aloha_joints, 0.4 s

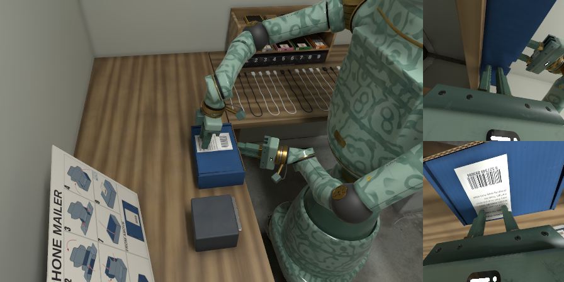R joints 70 27 -78 88 88 -101 93, 533 -128 79, 19 -2 -98, 5 100 -1, 36. L joints 46 2 -114 80 -29 -88 51, 410 -118 30, 89 -45 -5, 5 -1 100, 13. Torso joints 349. Base. Camera 658 535 766, -15 -68 -71, -98 19 3
[0.808, 0.037, -1.981, 1.390, -0.505, -1.538, 0.893, 0.11, 1.215, 0.468, -1.361, 1.536, 1.532, -1.763, 1.631, 0.33, 0.349, 0.000, 0.000, 0.000]

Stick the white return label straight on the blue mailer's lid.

[0.815, 0.040, -1.981, 1.389, -0.503, -1.527, 0.892, 0.11, 1.186, 0.530, -1.404, 1.724, 1.526, -1.805, 1.780, 0.33, 0.349, 0.000, 0.000, 0.000]
